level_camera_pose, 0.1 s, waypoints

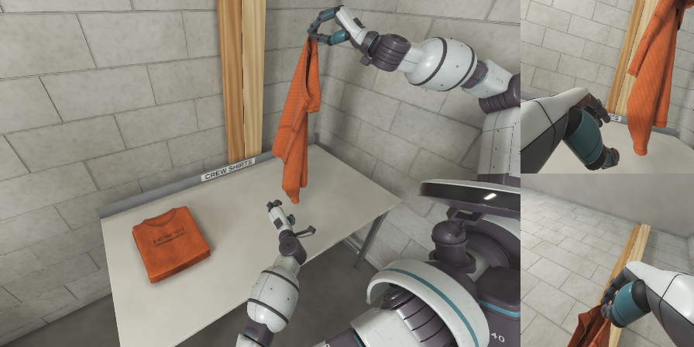R 186 117 927, -72 37 58, -28 -93 23, 0, tips 23 54 151, 31 70 154, 6 67 153. L 128 795 753, 30 51 80, 74 41 -54, 57, tips 21 -19 153, 30 -96 155, 6 -97 154. Base. Camera 1004, 1 61 79, 100 -2 0
R547529482428537558472407523000t500500500i500500500m500500500 L532699438530551580574541446057t500500500i500500500m500500500 B500500500

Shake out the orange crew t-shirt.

R547529481428537559471407523000t501517493i498486494m500495498 L536700442527544585585530457060t500502500i500498500m500499500 B500501500
